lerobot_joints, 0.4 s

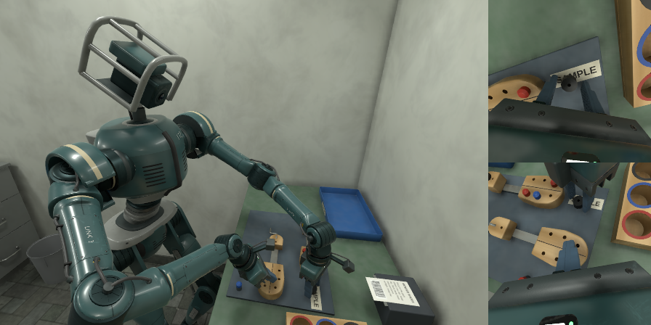R joints 71 28 -100 104 -142 46 50, 474 18 65, 44 46 -77, 71 -70 -1, 0. L joints 65 4 -70 42 -120 83 21, 587 77 24, 0 1 -100, -24 -97 -1, 46. Torso joints 407. Base. Camera 645 -484 678, -43 81 -40, 88 47 0
{"right_j1.pos": 70.6, "right_j2.pos": 28.4, "right_j3.pos": -100.2, "right_j4.pos": 104.5, "right_j5.pos": -141.8, "right_j6.pos": 46.0, "right_j7.pos": 50.1, "right_grip.pos": 0, "left_j1.pos": 65.3, "left_j2.pos": 4.4, "left_j3.pos": -70.3, "left_j4.pos": 42.3, "left_j5.pos": -119.6, "left_j6.pos": 83.2, "left_j7.pos": 21.4, "left_grip.pos": 42, "t1.pos": 406.7, "forward.pos": 0.0, "left.pos": 0.0, "turn_left.pos": 0.0}

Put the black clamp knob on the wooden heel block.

{"right_j1.pos": 70.6, "right_j2.pos": 28.4, "right_j3.pos": -100.2, "right_j4.pos": 104.5, "right_j5.pos": -141.8, "right_j6.pos": 46.0, "right_j7.pos": 50.1, "right_grip.pos": 0, "left_j1.pos": 65.3, "left_j2.pos": 4.4, "left_j3.pos": -70.3, "left_j4.pos": 42.4, "left_j5.pos": -119.6, "left_j6.pos": 83.2, "left_j7.pos": 21.4, "left_grip.pos": 0, "t1.pos": 406.7, "forward.pos": -0.1, "left.pos": 0.0, "turn_left.pos": 0.0}
